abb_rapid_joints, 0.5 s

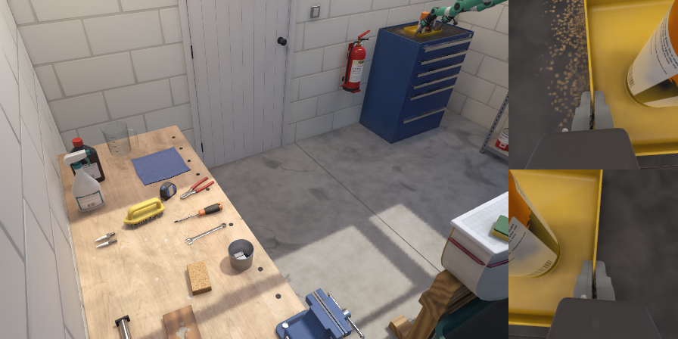R joints -8 48 29 -7 -45 12, 591 -131 103, 53 0 -85, 0 -100 0, 2. L joints -9 48 28 -6 -45 12, 591 126 103, 53 0 -85, 0 -100 0, 2. Torso joints 458. Base. Camera -1462 2773 1038, 69 -37 -62, -47 -88 0
T_ROB_R: MoveAbsJ [-8.5,48.0,28.7,-6.5,-45.2,12.0], vmax, fine, tool0;
T_ROB_R: g_MoveTo 2.4;
T_ROB_L: MoveAbsJ [-8.9,48.4,27.9,-6.5,-44.9,12.0], vmax, fine, tool0;
T_ROB_L: g_MoveTo 2.4;
Set_torso [458.2];
Set_base [0.0,0.0,0.0];

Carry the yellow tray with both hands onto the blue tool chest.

T_ROB_R: MoveAbsJ [-8.6,48.3,27.6,-6.8,-44.3,12.4], vmax, fine, tool0;
T_ROB_R: g_MoveTo 24.4;
T_ROB_L: MoveAbsJ [-9.0,48.3,27.6,-6.6,-44.4,12.1], vmax, fine, tool0;
T_ROB_L: g_MoveTo 24.4;
